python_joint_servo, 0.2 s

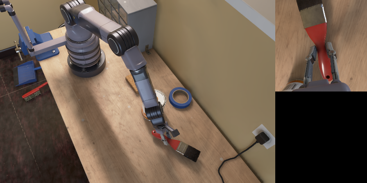R joints -10 69 76 -142 -14 -56, 596 132 45, 37 21 -91, 49 -87 0, 22. Camera 822 -174 963, -46 29 -84, 49 87 3
arm.servo_j([-0.170, 1.209, 1.331, -2.473, -0.239, -0.969])
arm.gripper.move(0.022)

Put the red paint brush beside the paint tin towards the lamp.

arm.servo_j([-0.187, 1.280, 1.256, -2.565, -0.240, -0.870])
arm.gripper.move(0.000)
